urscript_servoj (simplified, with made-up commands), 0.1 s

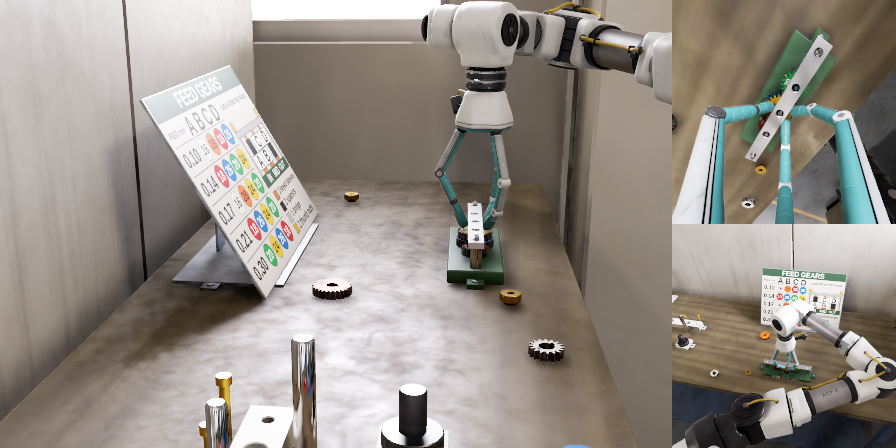R joints 85 112 -72 125 -82 95 58, 266 -458 957, 1 0 -100, -72 70 -1, 23, tips 0 -24 199, 11 10 199, -12 10 198. Torso joints 297. Base. Camera 1200 429 1324, -57 -77 -28, -80 60 -1
servoj([1.4815, 1.9615, -1.2575, 2.1886, -1.4364, 1.6558, 1.0122])
rq_move(221)
set_thumb([0.000, -0.024, 0.199])
set_index([0.011, 0.010, 0.199])
set_middle([-0.012, 0.010, 0.198])
set_torso([0.297])
set_base([0.000, 0.000, 0.0000])

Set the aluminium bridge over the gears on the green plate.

servoj([1.4870, 1.9543, -1.2203, 2.1824, -1.4145, 1.6926, 1.0177])
rq_move(214)
set_thumb([0.000, -0.026, 0.199])
set_index([0.014, 0.011, 0.199])
set_middle([-0.015, 0.011, 0.198])
set_base([0.000, 0.000, 0.0001])
